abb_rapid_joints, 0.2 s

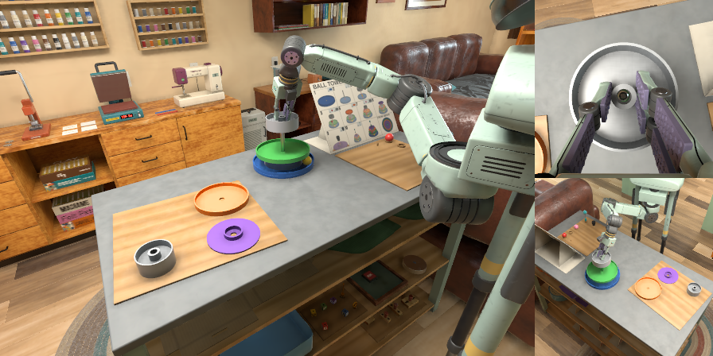R joints 61 111 -71 85 86 -96 -121, 813 -188 204, 38 -25 -89, -54 -84 0, 27. Torso joints 592. Base. Camera 203 660 521, 56 -68 -48, -79 -61 -6
MoveAbsJ [61.1,111.3,-71.0,85.3,86.5,-96.3,-121.2], vmax, fine, tool0;
g_MoveTo 26.5;
Set_torso [592.1];
Set_base [0.0,0.0,0.0];

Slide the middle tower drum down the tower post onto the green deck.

MoveAbsJ [61.8,109.7,-72.1,87.7,85.5,-95.0,-119.8], vmax, fine, tool0;
g_MoveTo 0.0;
Set_base [-0.1,0.0,0.0];
